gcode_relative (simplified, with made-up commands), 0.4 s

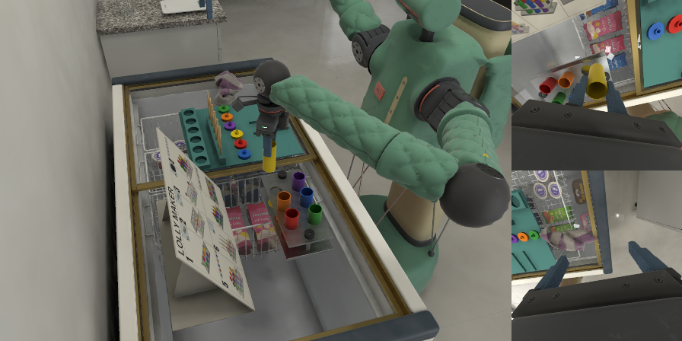R 631 -555 273, 0 0 -100, 0 -100 0, 110. L 644 189 179, 1 0 -100, -57 -82 0, 33. Base. Camera 967 1026 906, -24 -70 -67, -95 32 0

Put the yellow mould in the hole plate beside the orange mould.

T2 G91 G1 X-8.7 Y30.1 Z-35.9 A0.0 B0.0 C0.0 S0.2
